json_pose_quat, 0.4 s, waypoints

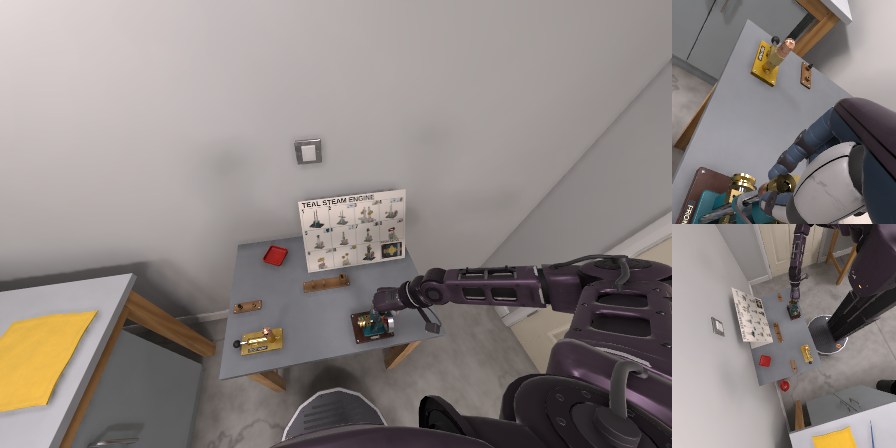R 328 -181 190, -1 -1 -100, 29 96 -1, 2, tips 11 27 104, 14 47 105, 5 37 55, -9 34 49, -18 33 45. Base. Camera 126 -16 830, 66 -11 -75, -17 -99 0
{"arm": {"position": [0.328, -0.181, 0.190], "rotation": [0.002, -0.148, -0.989, 0.005], "gripper": 0.002, "thumb": [0.011, 0.027, 0.104], "index": [0.014, 0.047, 0.105], "middle": [0.005, 0.037, 0.055], "ring": [-0.009, 0.034, 0.049], "little": [-0.018, 0.033, 0.045]}, "base": [0.000, 0.000, 0.000]}

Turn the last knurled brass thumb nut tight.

{"arm": {"position": [0.330, -0.180, 0.191], "rotation": [0.000, -0.395, -0.919, 0.001], "gripper": 0.000, "thumb": [0.013, 0.031, 0.104], "index": [0.014, 0.044, 0.105], "middle": [0.005, 0.037, 0.058], "ring": [-0.009, 0.035, 0.051], "little": [-0.018, 0.034, 0.046]}}
